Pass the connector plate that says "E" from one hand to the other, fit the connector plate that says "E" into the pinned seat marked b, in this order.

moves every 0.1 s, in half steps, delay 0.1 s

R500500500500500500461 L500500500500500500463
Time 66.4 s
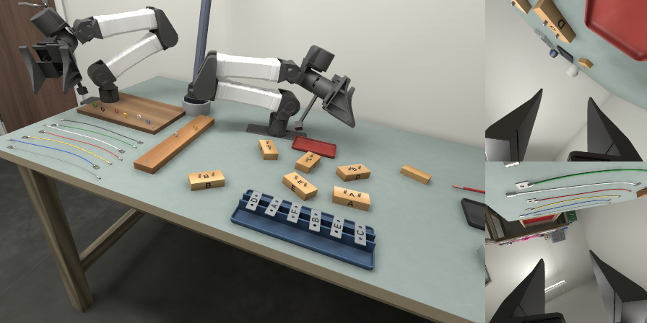C533 R375578439507531405600498507075 L588578436574520436552543573075

R504500497500496500500 L494498486502506501500
R511498492502492501500 L488494462508514502500
R520496488504486502500 L478490434512526502500
R526494485505480503500 L472488413518536500500
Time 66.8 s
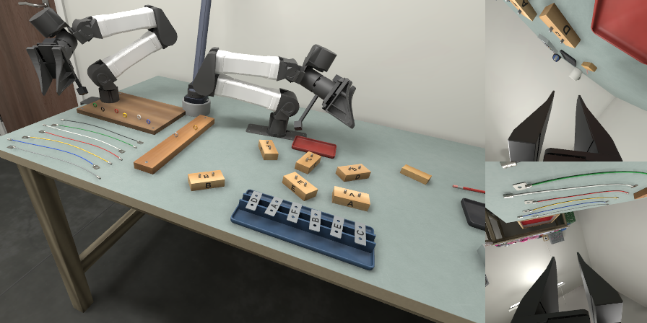C533 R376579439511532406599498510036 L586578431569523431557542571038

R528496481508476502500 L464490393523544499500
R532500478510472503500 L460490379525550495500
R533502477510472503500 L459496372524552493500
R535502478511472501500 L457502368525554491500
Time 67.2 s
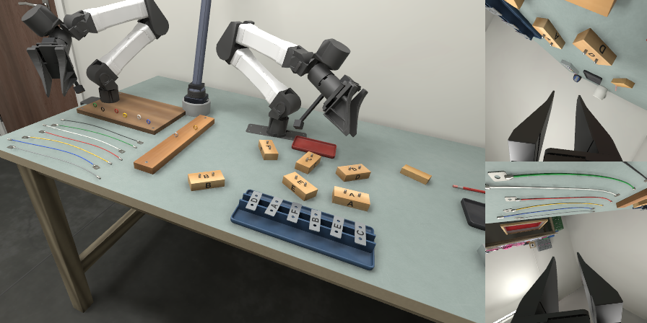C533 R382578435525537410596499527036 L579577410546535419576532557038

R535500478511472501500 L452512368527558492500
R537500477510470503500 L449518371528564490500
R540500476510472503500 L450528381529566488500
R546500477509470505500 L451534388529568488500
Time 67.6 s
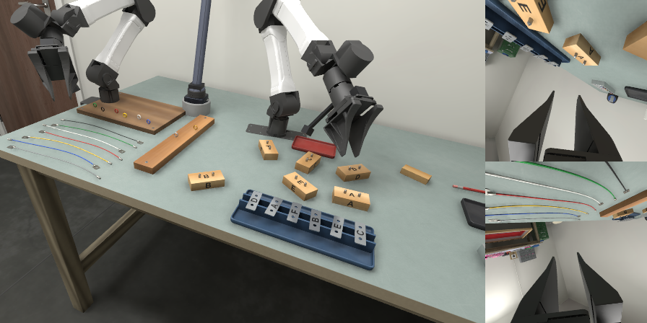C533 R389578430541542419590498544036 L570579385517548414594518529038

R548498478509470505500 L454540403530568486500
R547500480509470505500 L458542421528566485500
R544500481509474505500 L462536439524562485500
R540500485509478505500 L472530458519554485500
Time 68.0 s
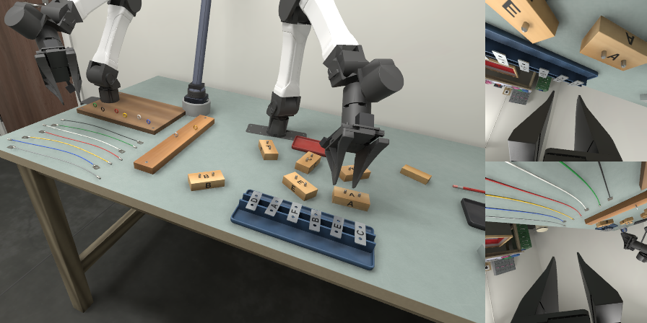C533 R398578425555548431579497561036 L562586367487563423599505487038

R532500487507482504500 L482524474514544487500
R521500491504486502500 L487518486509530491500
R512500495 L492510494506516497500
L496504495503508499500
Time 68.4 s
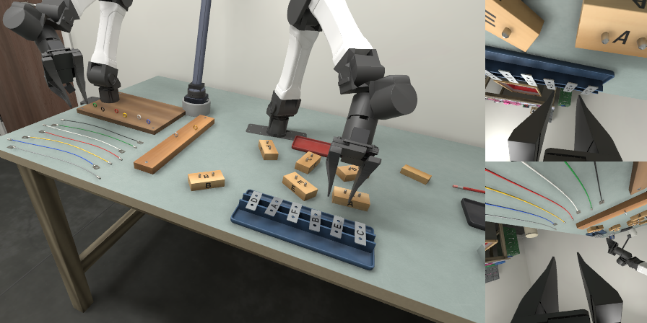C533 R403578423561551439572496569036 L559590362474570434593500463038

L497502496
hold
hold
L504504493499500502500
L512508482496500503500
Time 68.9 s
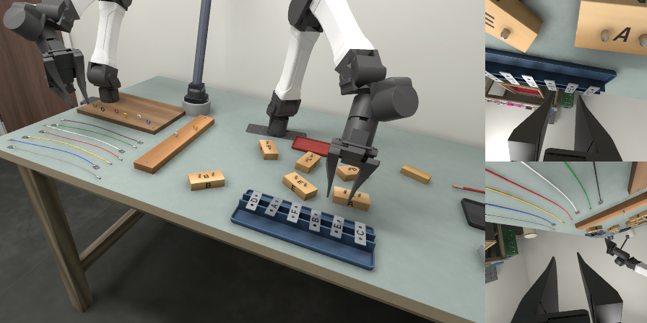C533 R404578423561551439572496569036 L559590362473571435592500461038

L511516474
L506524476495500504500
L500528479495500504500
L495528484
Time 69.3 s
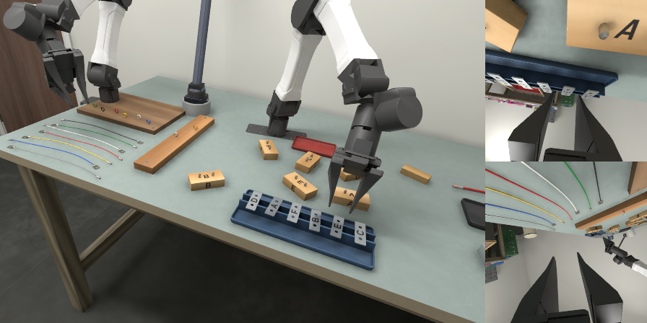C533 R404578423561551439572496569036 L560594358471569433592501461038

L496524491497500501500
L496518495499500502500
hold
hold
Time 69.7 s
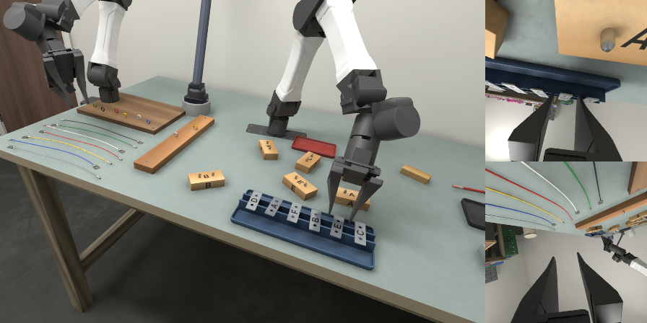C533 R404578423561551439572496569036 L560597356471567432592501461038

L496504500502500501474
hold
hold
hold
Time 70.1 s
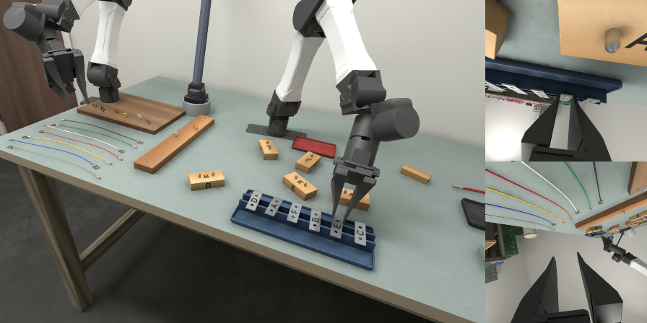C533 R404578423561551439572496569036 L560597356471567432592501461019

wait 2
R524498488501494503500 L495482504500510500490
R551498473501490503500 L490458510498520499500
R580496456499484502500 L465438522496534498500
R598496448500480504500 L444430538496542498500
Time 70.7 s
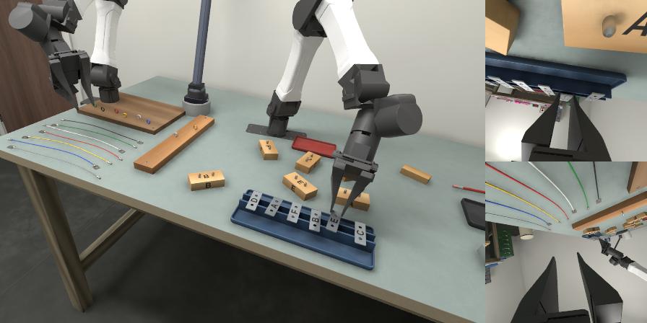C533 R410578420563552443569496573036 L558593357465568435588501453019

R616494444499474506500 L423438556496544498500
R628494443501470507500 L404450569498546499500
R631496445501466507500 L394464575497544501500
R634500449502462508500 L392474576497542501500
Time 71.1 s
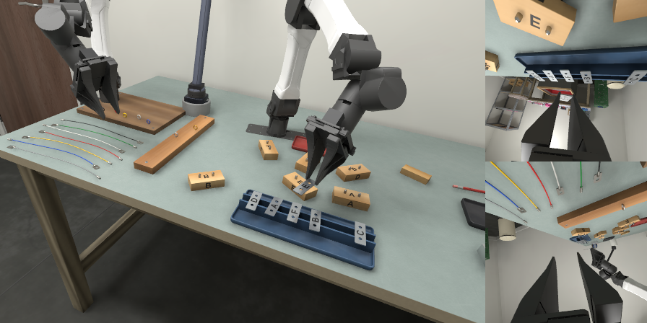C533 R433577409571554454555499584036 L542583369448568448570500429019

R636500452502458508500 L389486577500540500500
R639500456502456510500 L385492575500542500500
R640502459501448512500 L381498575500544500500
R636506466502442513500 L386500571500546500500
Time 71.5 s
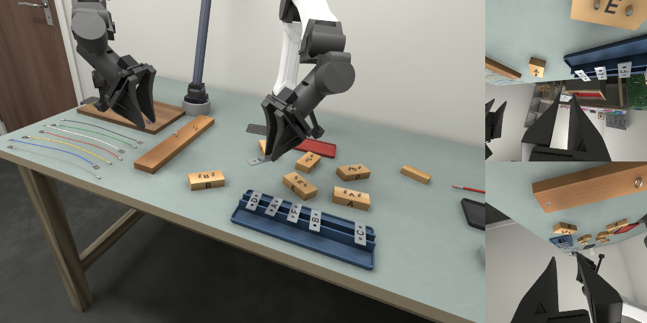C533 R456576399577557472533501594036 L523580381437568462551499414019

R616512478502442513500 L402502557500544500500
R592514492501446512500 L424504541500542500500
R560514502502458510500 L450504526500532500500
R533512506501472507500 L472502510499522502500
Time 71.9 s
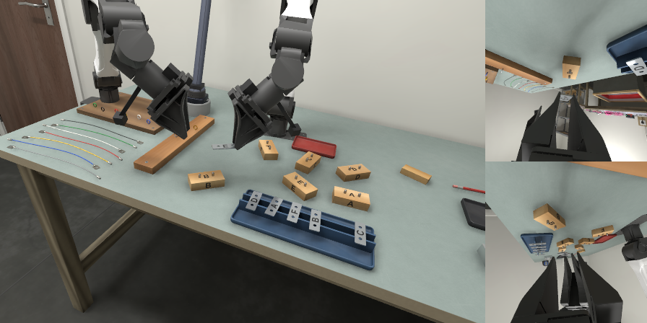C533 R481576393577563503492505600036 L503581393428568484521499402019

R514510508503484504500
L494498499
hold
R504502502
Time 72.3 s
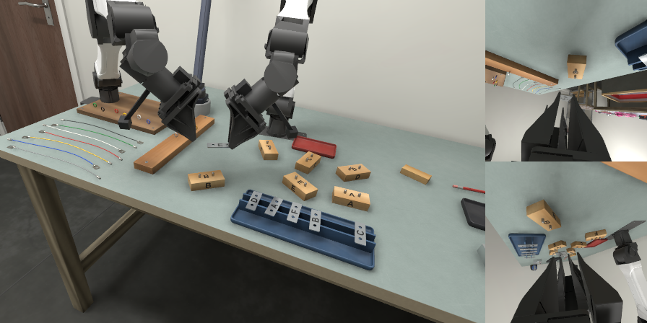C533 R483577394575565510483504599036 L501581394427568488515499401019

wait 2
R522508498
R540514492498498499500
R548518491
R540516497
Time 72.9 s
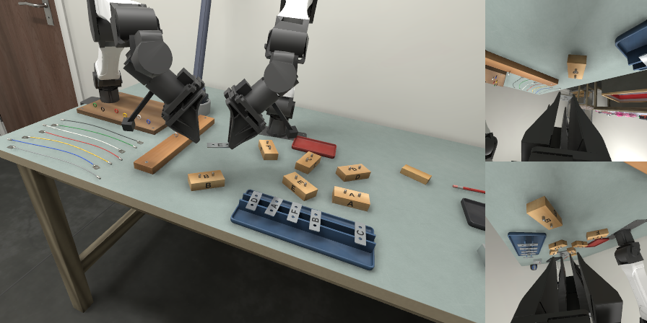C533 R487578393576565510483504598036 L501581394427568488515499401019

R529512497
R517508498
R507506499
hold
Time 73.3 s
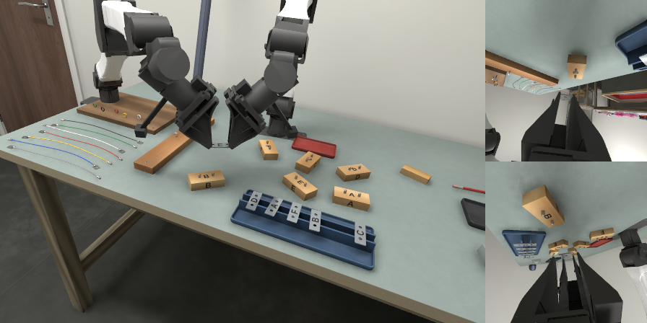C533 R493580392576565510482505598036 L501581394427568488515499401019

hold
R501508503502500501492
R501510503502500501476
R500510504
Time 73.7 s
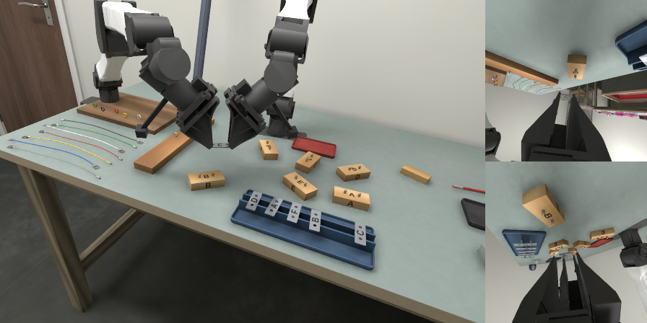C533 R493580392576564510482505598028 L501581394427568488515499401019

hold
hold
hold
R498506504501500503490
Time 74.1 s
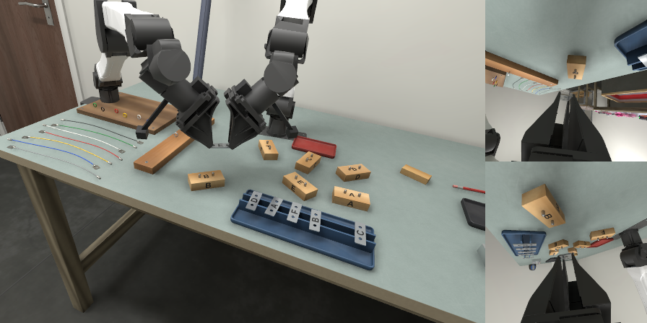C533 R493580392576564510482505598019 L501581394428568488515499401019

hold
hold
L496496500499502502517
hold
R498506504
